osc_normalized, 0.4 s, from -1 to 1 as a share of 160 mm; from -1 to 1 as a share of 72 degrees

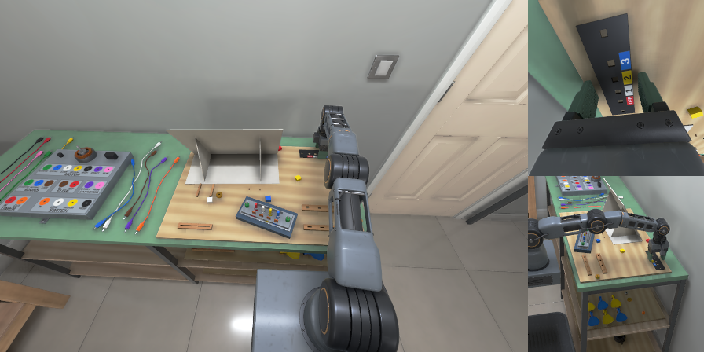R 700 -69 37, 0 0 -100, -100 1 0, 64. Base. Head 2 50. Camera 17 169 661, 64 2 -77, 4 -100 0

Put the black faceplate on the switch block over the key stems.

[0.000, -0.008, -0.049, 0.000, 0.000, 0.000, -0.36, 0.000, 0.000, 0.000, 0.000, 0.000]
